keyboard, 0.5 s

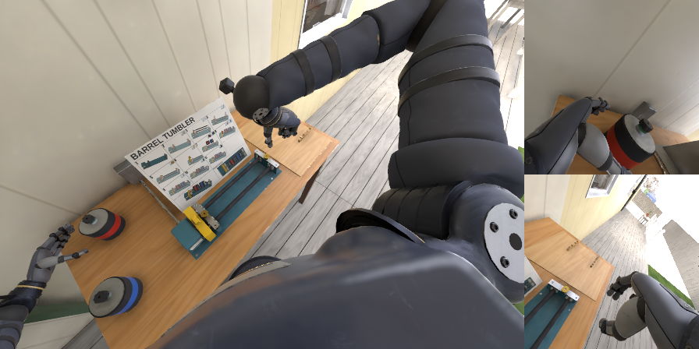R 43 391 368, 0 100 0, 67 0 74, 42, tips 15 18 124, 23 75 125, 6 75 125, -10 40 66, -22 39 60. L -650 637 128, 60 26 76, 79 0 -62, 96, tips 15 18 119, 21 -112 120, 4 -113 122, -12 -113 118, -28 -110 98. Base. Camera 1555, 0 85 52, 100 0 0

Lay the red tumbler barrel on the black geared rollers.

R> x1 L> d31 f14 w42
